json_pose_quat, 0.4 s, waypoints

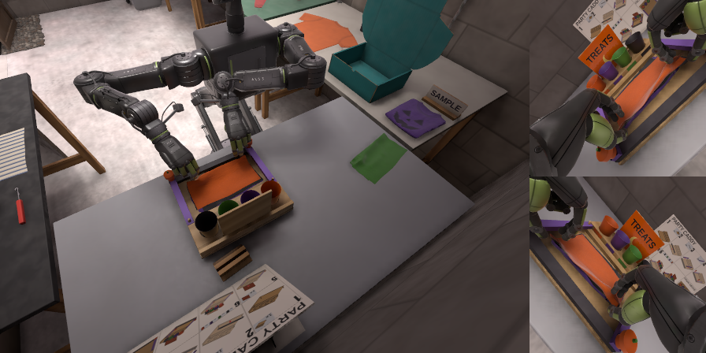R 365 -380 74, 14 0 -99, 94 32 13, 20, tips 15 29 124, 23 64 126, 7 65 125, -10 40 66, -21 39 59. L 356 -202 72, 14 0 -99, -96 23 -13, 20, tips 15 -29 124, 23 -64 126, 6 -64 126, -10 -40 66, -22 -39 60. Base. Camera 874 -416 725, -47 30 -83, 53 85 1
{"right": {"position": [0.365, -0.380, 0.074], "rotation": [0.055, 0.583, 0.810, 0.040], "gripper": 0.020, "thumb": [0.015, 0.029, 0.124], "index": [0.023, 0.064, 0.126], "middle": [0.007, 0.065, 0.125], "ring": [-0.010, 0.040, 0.066], "little": [-0.021, 0.039, 0.059]}, "left": {"position": [0.356, -0.202, 0.072], "rotation": [0.055, -0.619, 0.782, -0.042], "gripper": 0.020, "thumb": [0.015, -0.029, 0.124], "index": [0.023, -0.064, 0.126], "middle": [0.006, -0.064, 0.126], "ring": [-0.010, -0.040, 0.066], "little": [-0.022, -0.039, 0.060]}, "base": [0.000, 0.000, 0.000]}

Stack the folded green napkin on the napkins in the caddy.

{"right": {"position": [0.402, -0.376, 0.108], "rotation": [0.047, 0.590, 0.805, 0.034]}, "left": {"position": [0.393, -0.196, 0.107], "rotation": [0.051, -0.616, 0.785, -0.036], "thumb": [0.015, -0.030, 0.124], "index": [0.023, -0.065, 0.126], "ring": [-0.010, -0.041, 0.066], "little": [-0.021, -0.039, 0.059]}}
